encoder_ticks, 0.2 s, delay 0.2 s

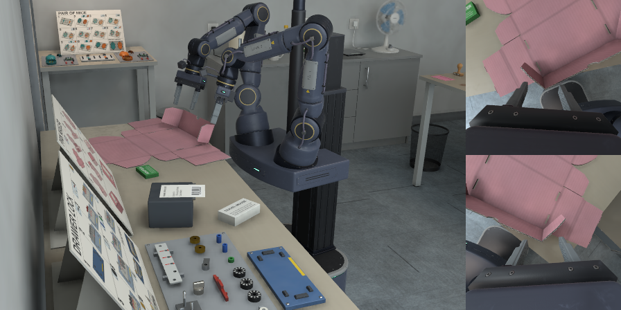R joints 30 -15 38 124 -12 51 -23, 347 -207 92, 33 5 -94, 54 -83 15, 63. L joints -47 11 3 116 -33 58 35, 339 19 92, 34 -3 -94, -48 -87 -14, 63. Torso joints 353. Base. Camera 1228 1650 659, -48 -80 -35, -86 51 1
2386,1873,2476,3462,1906,2628,1782,63,1518,2172,2087,3366,1677,2711,2444,63,353,0,0,2048

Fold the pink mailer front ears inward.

2423,1994,2528,3496,1776,2521,1889,45,1536,2246,2061,3400,1624,2611,2501,45,353,0,0,2048
